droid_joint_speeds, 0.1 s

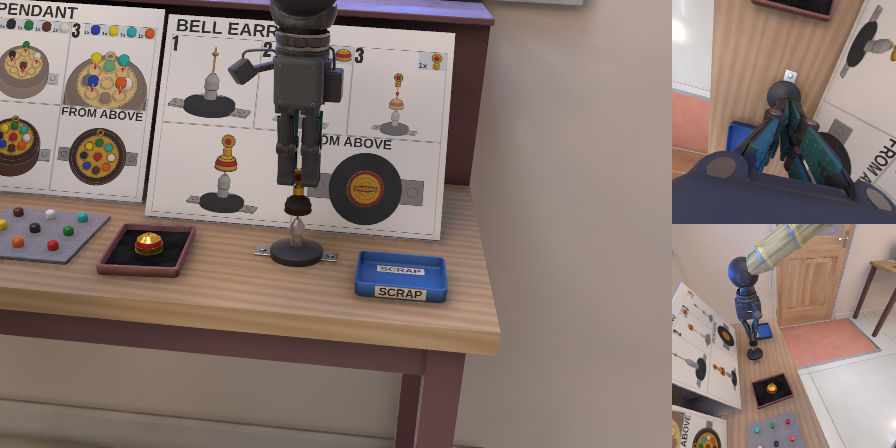R joints 130 16 44 105 -54 -56 -95, 700 0 117, 0 0 -100, 41 91 0, 3. Torso joints 528. Camera 454 -835 425, 31 86 -40, 95 -32 5

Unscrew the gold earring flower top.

[0.00, 0.00, 0.00, 0.00, 0.00, 0.00, 0.00, 1.00, 0.000]
